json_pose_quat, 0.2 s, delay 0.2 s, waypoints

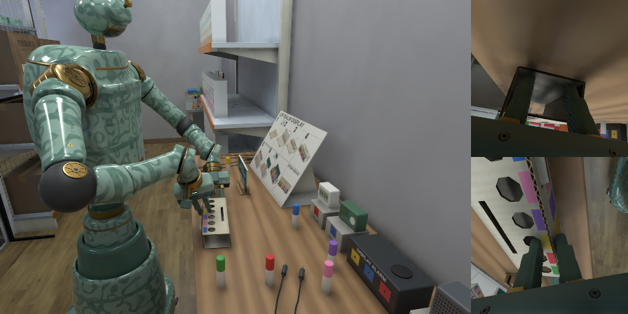R 392 -175 56, 21 37 -91, -96 -10 -26, 18. L 422 -92 18, 11 -69 -72, 99 16 0, 36. Base. Camera 491 -956 506, 0 94 -33, 100 0 -1
{"right": {"position": [0.392, -0.175, 0.056], "rotation": [0.211, -0.742, 0.635, 0.042], "gripper": 0.018}, "left": {"position": [0.422, -0.092, 0.018], "rotation": [0.288, 0.602, 0.705, -0.243], "gripper": 0.036}, "base": [0.000, 0.000, 0.000]}

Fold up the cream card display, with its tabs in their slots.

{"right": {"position": [0.396, -0.172, 0.055], "rotation": [0.139, -0.728, 0.661, 0.114], "gripper": 0.012}, "left": {"position": [0.421, -0.092, 0.011], "rotation": [0.283, 0.602, 0.707, -0.241]}}
